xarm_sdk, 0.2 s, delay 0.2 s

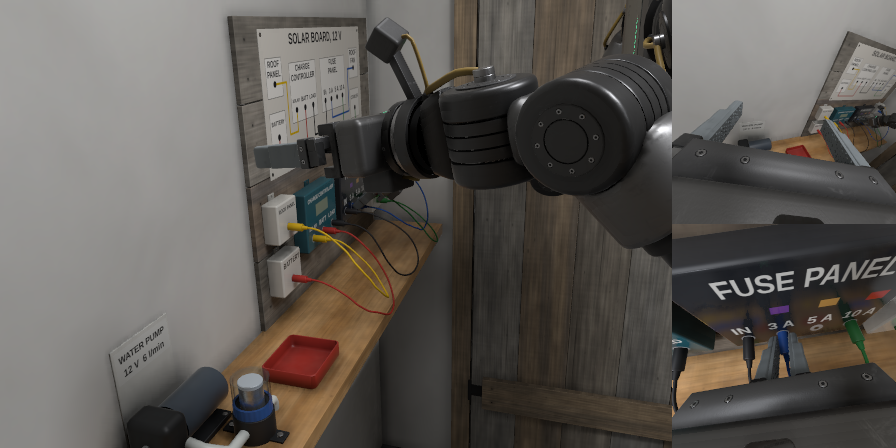R 687 -361 144, 75 -8 -65, 1 -99 13, 14. L 449 430 446, 90 -41 -15, -41 -91 -1, 110. Base. Camera 210 959 553, 36 -88 -31, -93 -36 -6
right.set_servo_cartesian([687.5, -361.0, 144.2, 169.0, -48.3, 8.8])
right.set_gripper_position(105)
left.set_servo_cartesian([448.9, 429.8, 446.3, -177.7, -81.4, -26.7])
left.set_gripper_position(850)
base.move(0.0, 0.0, 0.0)

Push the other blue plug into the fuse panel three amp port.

right.set_servo_cartesian([687.4, -360.5, 144.7, 169.1, -48.1, 8.7])
right.set_gripper_position(255)
left.set_servo_cartesian([448.1, 429.8, 446.5, -177.5, -81.4, -26.9])
base.move(-0.1, 0.0, 0.0)
